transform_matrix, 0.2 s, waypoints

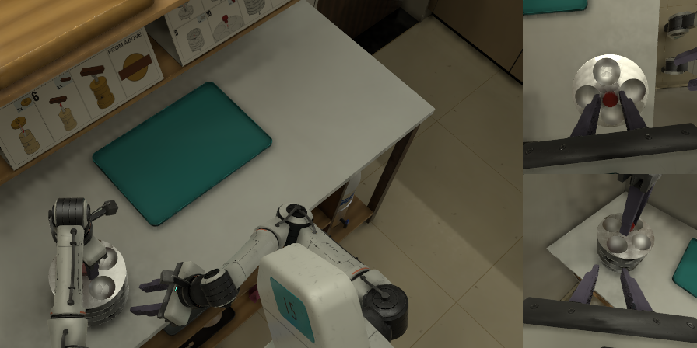R 448 84 944, 56 35 -75, 53 -85 0, 46. L 594 131 937, 0 0 -100, -100 -7 0, 40. Base. Camera -70 395 2466, 33 -41 -85, -68 -73 10
right matrix: 0.636 0.527 0.563 0.448 0.393 -0.850 0.351 0.084 0.664 -0.002 -0.748 0.944; gripper: 0.046
left matrix: 0.074 -0.997 0.000 0.594 -0.997 -0.074 0.003 0.131 -0.003 0.000 -1.000 0.937; gripper: 0.040
base: 0.000 0.000 0.000

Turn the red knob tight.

left matrix: 0.519 -0.855 -0.002 0.594 -0.855 -0.519 0.003 0.131 -0.003 0.000 -1.000 0.938
